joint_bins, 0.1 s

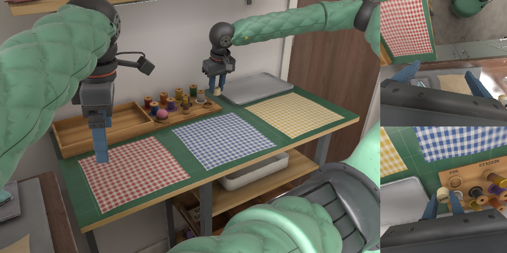R joints 111 32 -102 105 -84 81 -107, 764 -37 76, 17 -1 -98, 2 100 0, 28. L joints 36 120 -6 135 126 -95 105, 379 470 253, 3 7 -100, -94 34 0, 110. Torso joints 514. Base. Camera -142 564 574, 75 -40 -52, -49 -87 -4

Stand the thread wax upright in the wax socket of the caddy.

128 124 127 126 128 127 130 58 128 128 128 128 128 128 128 255 128 128 128 128
